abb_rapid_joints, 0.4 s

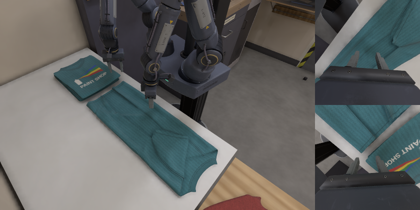R joints 0 30 5 128 -46 32 -15, 346 -182 108, 0 0 -100, 88 -48 0, 50. L joints -43 38 -33 131 0 21 -25, 325 135 107, 0 0 -100, 63 77 1, 50. Torso joints 572. Base. Camera 659 628 756, -40 -53 -75, -80 60 0
T_ROB_R: MoveAbsJ [-0.2,30.4,4.6,128.1,-46.4,31.5,-15.1], vmax, fine, tool0;
T_ROB_R: g_MoveTo 49.9;
T_ROB_L: MoveAbsJ [-42.7,38.0,-33.3,130.9,0.2,20.9,-25.1], vmax, fine, tool0;
T_ROB_L: g_MoveTo 49.7;
Set_torso [572.1];
Set_base [0.0,0.0,0.0];

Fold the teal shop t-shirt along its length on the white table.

T_ROB_R: MoveAbsJ [-2.4,30.9,2.9,128.1,-45.2,30.9,-8.3], vmax, fine, tool0;
T_ROB_R: g_MoveTo 46.9;
T_ROB_L: MoveAbsJ [-44.9,43.7,-32.1,121.3,5.4,26.2,-17.3], vmax, fine, tool0;
T_ROB_L: g_MoveTo 46.7;
